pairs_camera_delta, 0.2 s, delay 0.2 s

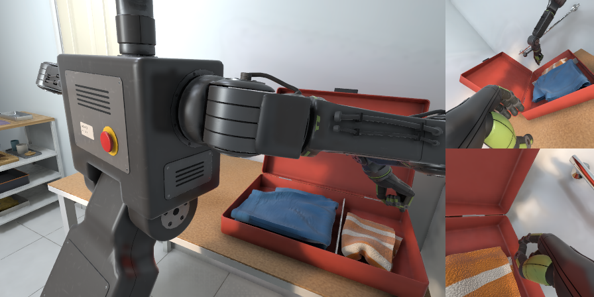R 477 186 755, -1 97 24, 99 -2 12, 0, tips 33 78 94, 29 109 122, 6 41 64, -10 37 59, -22 38 54. L -104 -14 952, 43 87 24, -89 37 27, 42, tips 15 -18 124, 21 -75 125, 4 -75 125, -13 -76 122, -28 -77 110. Base. Camera 501, 4 -94 -33

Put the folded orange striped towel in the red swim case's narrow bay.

R: position x=+17 y=-3 z=-6 rotation rx=-3.6 ry=-15.5 rz=-5.9 thumb thumb_x=+0 thumb_y=+0 thumb_z=+0 index index_x=+0 index_y=+0 index_z=+0 middle middle_x=+0 middle_y=+0 middle_z=+0 ring ring_x=+0 ring_y=+0 ring_z=+0 little little_x=+0 little_y=-1 little_z=+1 | L: position x=+0 y=+0 z=+0 grip=+1 thumb thumb_x=+0 thumb_y=+0 thumb_z=+0 index index_x=+0 index_y=+0 index_z=+0 middle middle_x=+0 middle_y=+0 middle_z=+0 ring ring_x=+0 ring_y=+0 ring_z=+0 little little_x=+0 little_y=+0 little_z=+0 | base forward=+0 left=+0 turn_left=+0.0
